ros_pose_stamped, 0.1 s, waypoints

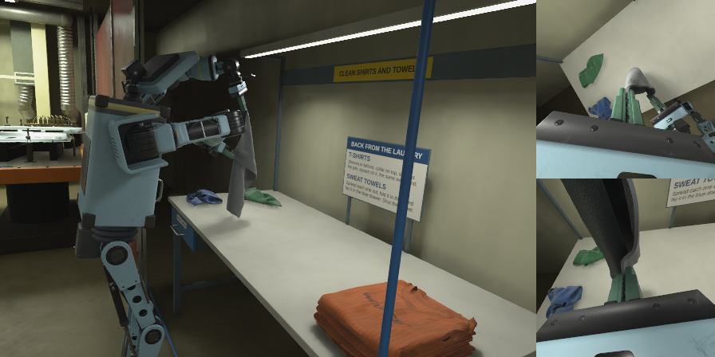R 489 115 1145, 85 16 -50, 18 -98 -1, 3. L 557 135 1375, 37 0 -93, -69 -67 -28, 3. Base. Camera -255 -1517 1404, 50 84 -20, 87 -50 6
right_pose: {position: {x: 0.4892, y: 0.1149, z: 1.1453}, orientation: {x: -0.862, y: -0.077, z: -0.499, w: 0.048}}
right_gripper: {position: 0.0025}
left_pose: {position: {x: 0.5575, y: 0.1353, z: 1.3753}, orientation: {x: -0.898, y: 0.396, z: -0.173, w: 0.077}}
left_gripper: {position: 0.0028}
base: {forward: 0.0000, left: 0.0000, turn_left: 0.000}

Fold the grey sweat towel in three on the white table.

right_pose: {position: {x: 0.4834, y: 0.0994, z: 1.1508}, orientation: {x: -0.867, y: -0.125, z: -0.478, w: 0.069}}
right_gripper: {position: 0.0000}
left_pose: {position: {x: 0.5552, y: 0.1361, z: 1.3732}, orientation: {x: -0.887, y: 0.420, z: -0.179, w: 0.075}}
left_gripper: {position: 0.0025}
base: {forward: 0.0002, left: -0.0001, turn_left: 0.000}
